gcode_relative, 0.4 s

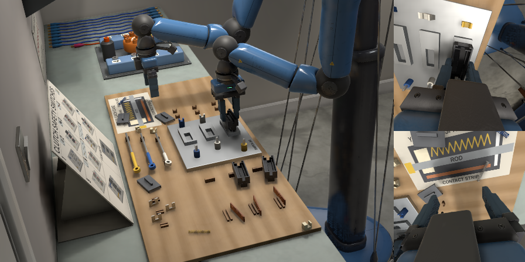R 528 -239 94, 0 0 -100, 0 -100 0, 94. L 334 33 77, 0 0 -100, -100 1 0, 33. Base. Camera 754 1454 890, -19 -84 -50, -96 26 -8

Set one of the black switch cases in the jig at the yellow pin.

T2 G91 G1 X0.5 Y-0.3 Z-5.5 A0.0 B0.0 C0.0 S28.9
